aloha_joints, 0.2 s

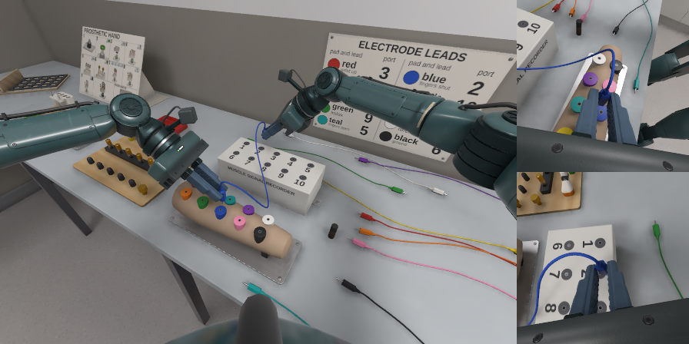R joints 87 19 -91 54 118 -53 -45, 658 -26 136, 25 64 -73, 93 -36 0, 13. L joints 87 47 -93 96 135 -66 -75, 429 80 145, -28 -71 -65, -93 35 1, 13. Torso joints 328. Base. Head 0 42. Camera 113 0 483, 74 0 -67, 0 -100 0
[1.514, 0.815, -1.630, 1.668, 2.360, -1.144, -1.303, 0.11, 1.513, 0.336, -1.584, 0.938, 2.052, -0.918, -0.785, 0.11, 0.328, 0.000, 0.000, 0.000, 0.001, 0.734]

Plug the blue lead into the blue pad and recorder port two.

[1.505, 0.828, -1.630, 1.673, 2.357, -1.144, -1.314, 0.00, 1.505, 0.336, -1.590, 0.961, 2.039, -0.897, -0.766, 0.00, 0.328, 0.000, 0.000, 0.000, 0.001, 0.734]
